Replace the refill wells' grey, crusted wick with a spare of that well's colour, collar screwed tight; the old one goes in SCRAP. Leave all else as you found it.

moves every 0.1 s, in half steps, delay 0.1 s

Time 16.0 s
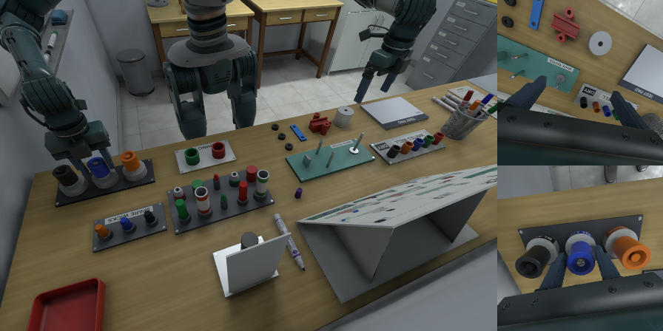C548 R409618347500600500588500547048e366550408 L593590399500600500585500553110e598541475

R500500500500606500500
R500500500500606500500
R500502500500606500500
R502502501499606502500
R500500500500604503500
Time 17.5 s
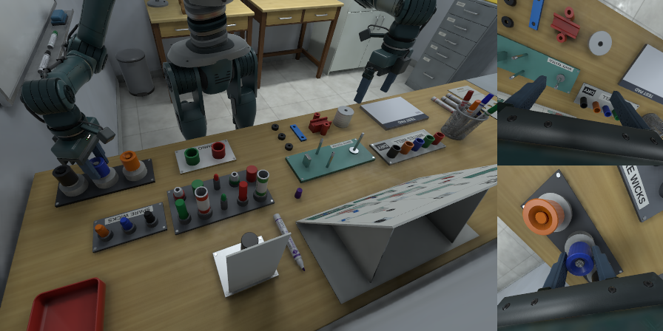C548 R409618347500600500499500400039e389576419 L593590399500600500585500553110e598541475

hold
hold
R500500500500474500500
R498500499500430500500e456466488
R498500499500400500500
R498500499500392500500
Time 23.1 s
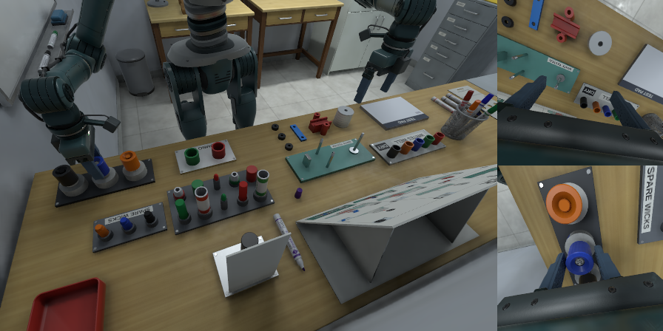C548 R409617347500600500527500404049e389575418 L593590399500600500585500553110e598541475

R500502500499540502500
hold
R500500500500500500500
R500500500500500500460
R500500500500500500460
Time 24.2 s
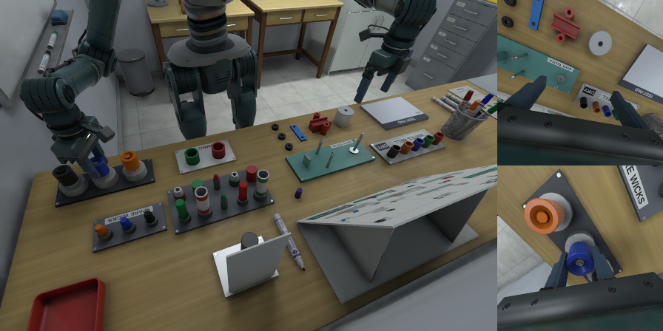C548 R409617347500600500499500400038e395579419 L593590399500600500585500553110e598541475

R500498500501400498500
R500498500501390498500
R498498499501390498500
R498498499503390500500
R498498499503390500500
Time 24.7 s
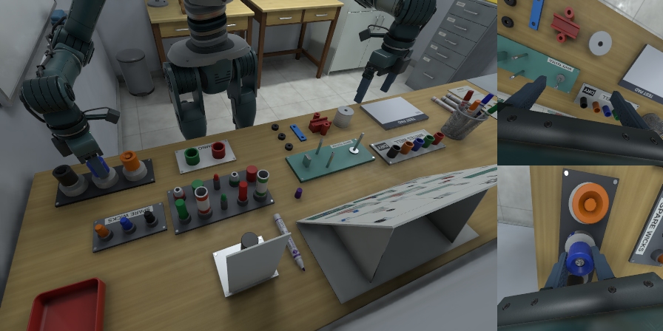C548 R409617347500600500568500427038e381569417 L593590399500600500585500553110e598541475

R498498499501390498500
R498498499501390498500
R498498499502390501500
R498498499502390501500
R498498499503390500500
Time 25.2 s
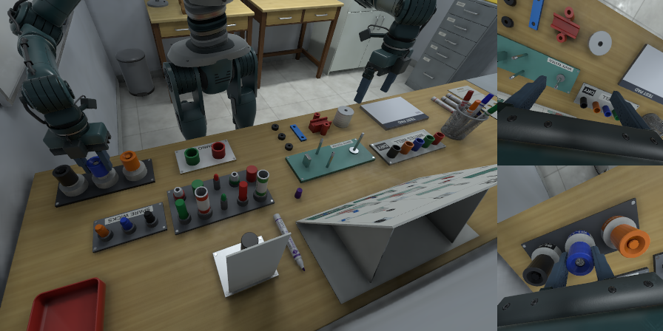C548 R409617347500600499594501533038e369556411 L593590400500600500585500553110e598541475

R498498499503390500500
R498498499503390500500
R498498499503390500500
R498498499503390500500
R498498499503390500500
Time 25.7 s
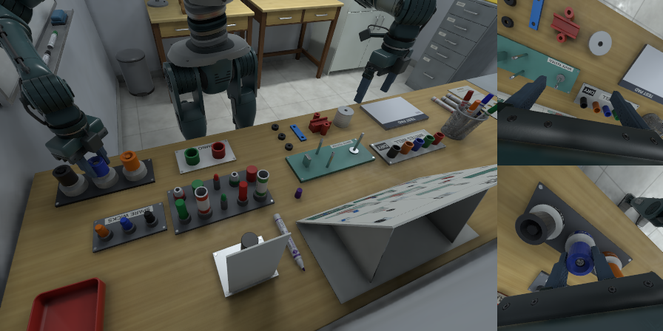C548 R409617347500600499529501596038e363542404 L593590400500600500585500553110e598541475

R498498499503390500500
R498498499503390500500
R498498499502390501500
R498498499502390501500
R498498499502390501500
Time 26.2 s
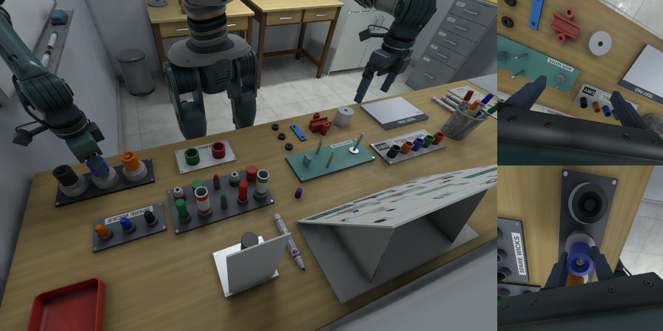C548 R409617347501600499425501566038e361530396 L593590400500600500585500553110e598541475

R498498499502390501500e501486488
R498498499502390501500
R498498499502414501500
R498498499502458501500
hold
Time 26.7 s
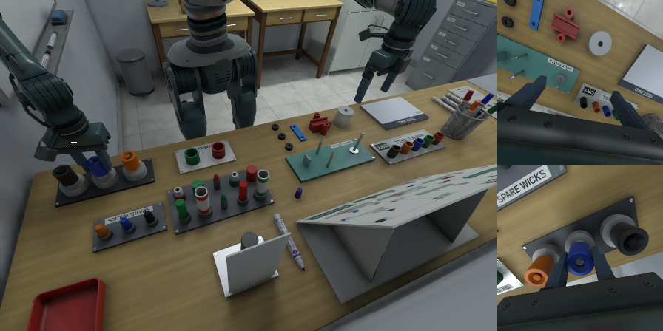C548 R409617347501600500403501475038e362525392 L593590400500600500585500553110e598541475

hold
R498498499500500500511
hold
hold
hold
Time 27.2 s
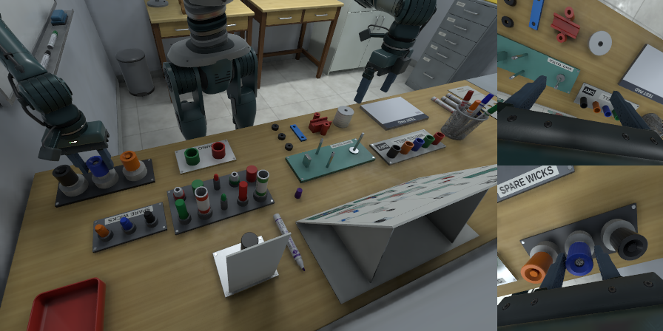C548 R409617347501600500404501470049e361525393 L593590399500600500585500553110e598541475

R500500500502508501500
R500500500500546500500
R500500500500588500500
R499500502500608500500
R500502500499610502500
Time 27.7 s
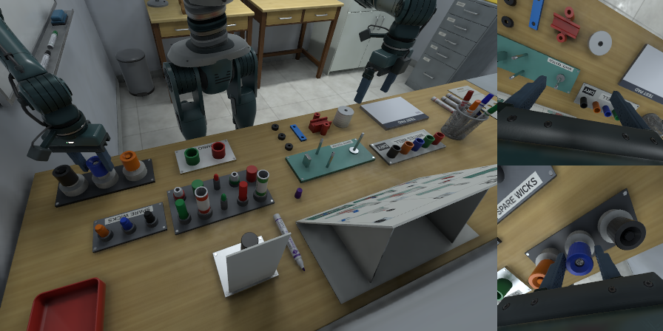C548 R409617347501600500400501504049e361527394 L593590399500600500585500553110e598541475

R500502500499610502500
R500500500500610500500
R500500500500610500500
R500500500499610502500
R500500500499610502500
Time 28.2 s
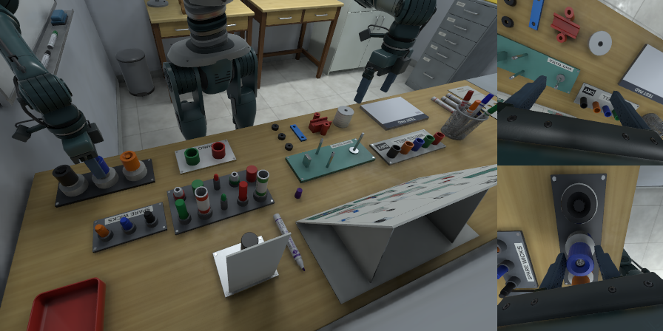C548 R409617347501600500454501589049e362538401 L593590399500600500585500553110e598541475

R500500500500610500500
R500500500500610500500
R500500500500610500500
R501500498499610502500
R500500500500610503500
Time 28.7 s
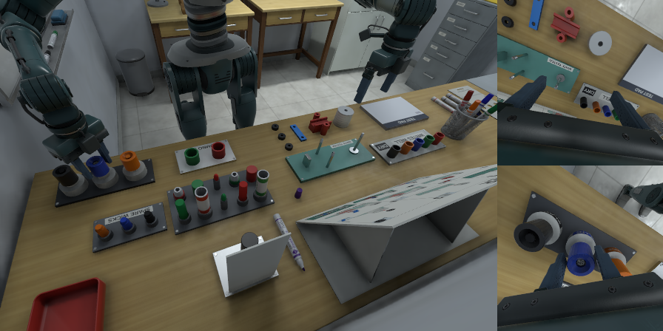C548 R409617347500600499554500584049e366551409 L593590399500600500585500553110e598541475

R502500501500610500500
R500500500500610500500
R500500500499610502500
R500500500499610502500
R502502501500610500500
